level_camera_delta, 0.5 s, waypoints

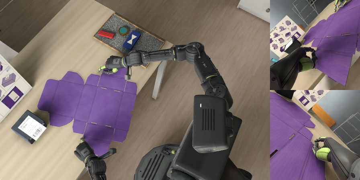R -78 1531 820, -19 98 4, -96 -19 21, 0, tips 32 78 94, 28 111 121, 5 40 64, -10 37 59, -22 38 55. L -180 1528 373, -9 99 13, 61 16 -77, 0, tips 32 -78 94, 29 -110 121, 5 -40 64, -10 -38 59, -22 -37 55. Base. Camera 2306, 4 91 42, 100 -4 0

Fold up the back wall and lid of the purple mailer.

R542502490500500499500t501500501i500497501m500500500r500500500l500500500 L500501500500500500500t501500500i500501500m500500501r500501500l500500501 B500500500
